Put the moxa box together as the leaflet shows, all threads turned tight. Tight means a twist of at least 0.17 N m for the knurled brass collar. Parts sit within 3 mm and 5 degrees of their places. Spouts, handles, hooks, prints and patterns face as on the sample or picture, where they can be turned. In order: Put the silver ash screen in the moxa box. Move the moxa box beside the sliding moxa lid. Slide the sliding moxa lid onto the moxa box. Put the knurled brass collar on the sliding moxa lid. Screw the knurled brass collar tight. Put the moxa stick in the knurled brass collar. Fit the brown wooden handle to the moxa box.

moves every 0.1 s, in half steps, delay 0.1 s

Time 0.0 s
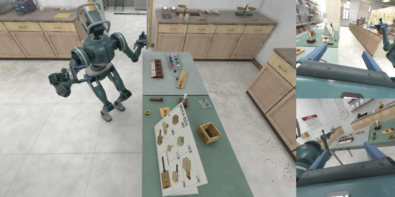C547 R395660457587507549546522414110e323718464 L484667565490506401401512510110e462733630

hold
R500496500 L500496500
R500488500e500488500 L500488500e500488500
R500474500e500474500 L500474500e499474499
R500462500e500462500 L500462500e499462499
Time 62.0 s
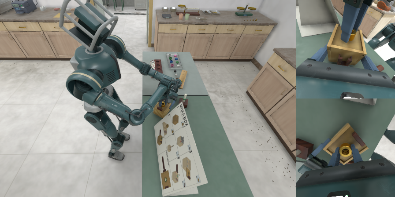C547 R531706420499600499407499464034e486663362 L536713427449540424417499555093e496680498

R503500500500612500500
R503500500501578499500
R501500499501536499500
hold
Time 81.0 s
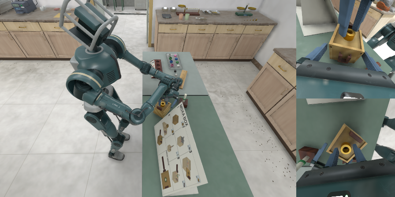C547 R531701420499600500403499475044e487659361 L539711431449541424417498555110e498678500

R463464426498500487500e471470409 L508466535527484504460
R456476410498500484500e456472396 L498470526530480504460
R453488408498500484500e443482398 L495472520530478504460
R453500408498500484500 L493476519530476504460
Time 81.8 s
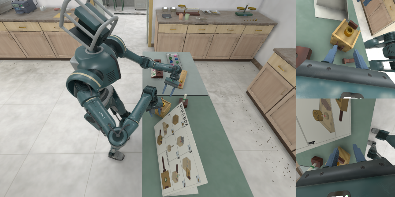C547 R515694387521598498405520475044e466651324 L541699443466566433406478526047e496675517

R468532433497500489500 L521484507525472500500
R478524454498500493500 L527486507523472500500
R487514471500500494500 L531488505523470500500
R493506487 L534488502521468498500
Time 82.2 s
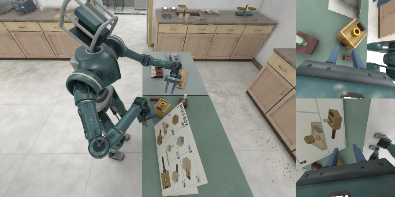C547 R508701373529596496407527475044e449651313 L545695444479578441403475502040e498672519

L534490502520468497500
L535490501520468497500
L540490499518468495500
L542492499517468494500
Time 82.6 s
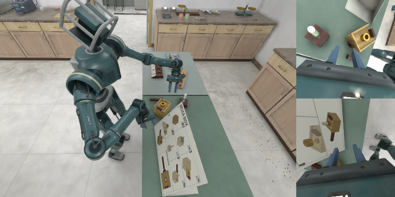C547 R507701372531595497408529475044e447650312 L552693445492586450405478476040e501668518

L542492499515468493500
L544492498515466493500
L547490498513466493500
L547492498511466491500
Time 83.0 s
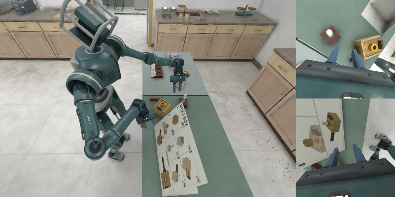C547 R507701372530595496408529475044e447650312 L561691445507592460413486452040e505664514

L545492496510466490500
L544492498510468490500
L538494498508472491500
L527494498505480491500
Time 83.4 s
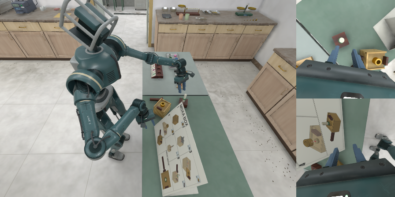C547 R507701372530595496408529475044e447650312 L571689444521593471427495432040e508660509

L516496498503488494500
hold
hold
hold
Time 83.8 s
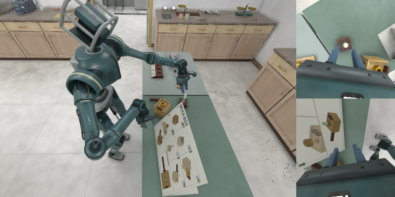C547 R507701372530595496408529475044e447650312 L575689444527593476434500425040e509659507

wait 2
L501510499
L506522497e496512490
L508536494
L510542490
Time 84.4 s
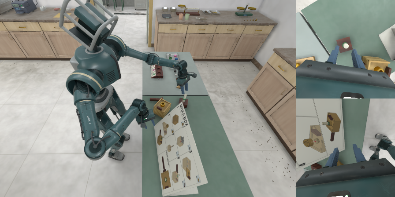C547 R507701372531595496408529475044e447650312 L576692444527593476434500425040e508660506

L511544488
L510538490
L508530491
L506524494
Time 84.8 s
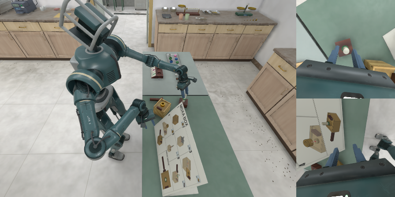C547 R507701371530595496408529475044e447650312 L578700442527593476434500425040e508663503

L503514497
hold
hold
L500500500500500500474
hold
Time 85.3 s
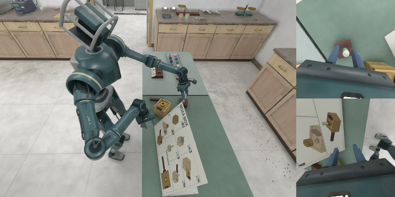C547 R507701372530595496408529475044e447650312 L578703441527593476434500425040e507663502

hold
hold
hold
L500498500500500500495
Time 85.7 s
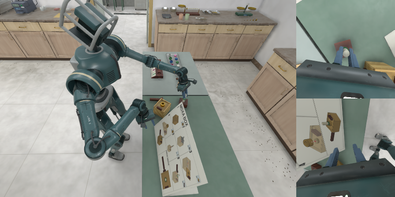C547 R507701372530595496408529475044e447650312 L578703441527593476434500425017e507663502

hold
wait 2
L500488500
L500472500
L500450500
